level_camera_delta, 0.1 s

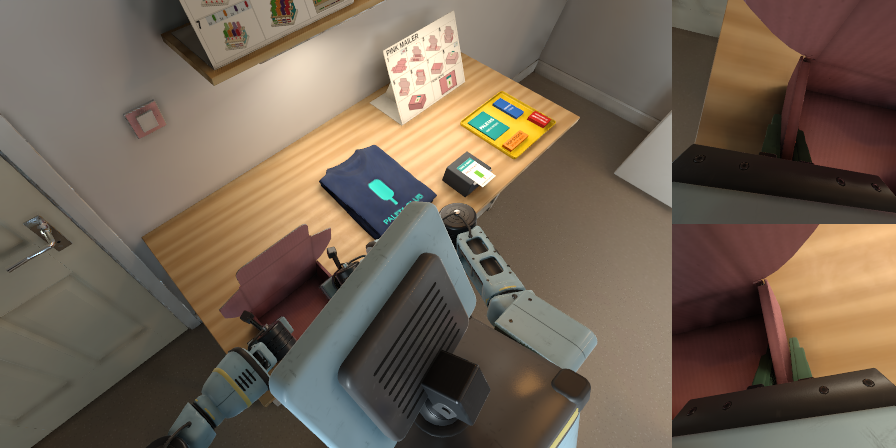R -19 1064 468, -31 89 34, 75 0 66, 17. L -200 1065 311, -30 89 33, 75 1 66, 9. Base. Camera 1090, 0 84 54, 100 0 0

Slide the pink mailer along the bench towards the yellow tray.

R506483496502501502511 L501500500501500501491 B500500500
